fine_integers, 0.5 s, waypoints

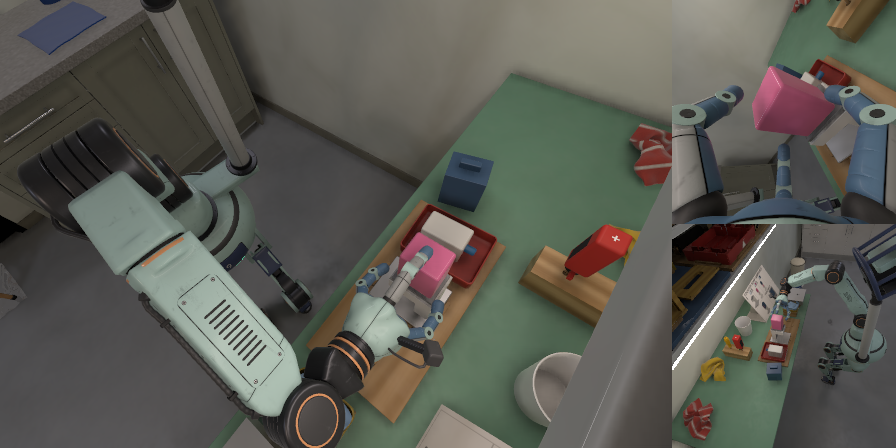R 482 258 223, -19 92 -34, 6 -34 -94, 100, tips 0 -58 146, 50 29 146, -50 29 146. Base. Camera 576 101 722, -44 22 -87, 63 77 -12
48180,25821,22349,-19130,-1809,1430,10007,0,-5796,14640,5047,2896,14619,-5026,2887,14632,0,0,0

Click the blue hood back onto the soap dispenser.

46348,23947,27363,-21163,-3892,-1672,10189,0,-5847,14636,5111,2953,14614,-5085,2942,14628,-1,-3,0
